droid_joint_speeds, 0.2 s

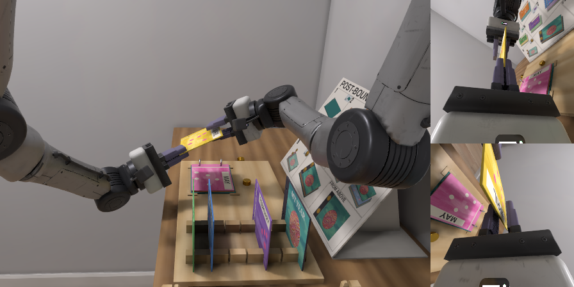R joints 1 -10 -6 88 52 -67 10, 449 19 162, 30 85 -44, 13 42 90, 18. L joints 11 24 -52 59 -7 70 135, 384 100 133, 31 -88 36, -13 -42 -90, 2. Torso joints 663. Base. Camera -344 84 452, 92 -8 -38, -7 -100 3

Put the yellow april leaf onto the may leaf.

[-0.03, 0.03, 0.02, 0.07, 0.02, -0.04, 0.02, 0.81, 0.00, 0.00, 0.00, 0.00, 0.00, 0.00, 0.00, 1.00, 0.000, 0.000, 0.000, 0.00]
